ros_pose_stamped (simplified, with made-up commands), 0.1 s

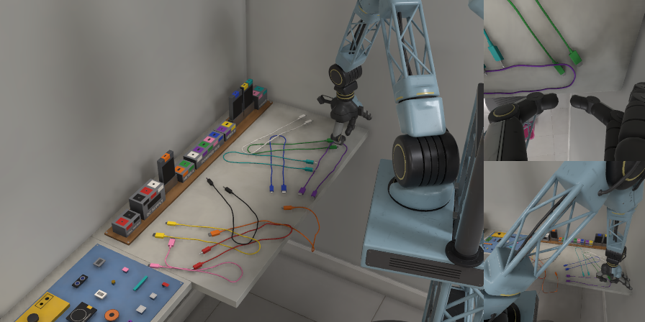R 320 -538 880, -6 -9 -99, -31 -95 10, 19, tips 0 -22 158, 30 123 159, 0 20 160, -30 125 157. Base. Camera 116 1435 2290, 22 -76 -61, -96 -27 -2
pose: {position: {x: 0.3196, y: -0.5380, z: 0.8798}, orientation: {x: 0.986, y: -0.157, z: -0.023, w: 0.048}}
gripper: {position: 0.0187}
thumb: {thumb_x: 0.0000, thumb_y: -0.0219, thumb_z: 0.1578}
index: {index_x: 0.0303, index_y: 0.1227, index_z: 0.1589}
middle: {middle_x: 0.0000, middle_y: 0.0201, middle_z: 0.1601}
ring: {ring_x: -0.0303, ring_y: 0.1249, ring_z: 0.1566}
base: {forward: 0.0000, left: 0.0000, turn_left: 0.000}

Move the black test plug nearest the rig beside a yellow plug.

pose: {position: {x: 0.3282, y: -0.5317, z: 0.8836}, orientation: {x: 0.985, y: -0.162, z: -0.023, w: 0.048}}
gripper: {position: 0.0205}
thumb: {thumb_x: 0.0000, thumb_y: -0.0239, thumb_z: 0.1578}
index: {index_x: 0.0303, index_y: 0.1251, index_z: 0.1571}
middle: {middle_x: 0.0000, middle_y: 0.0211, middle_z: 0.1601}
ring: {ring_x: -0.0303, ring_y: 0.1255, ring_z: 0.1566}
base: {forward: 0.0001, left: 0.0000, turn_left: 0.000}
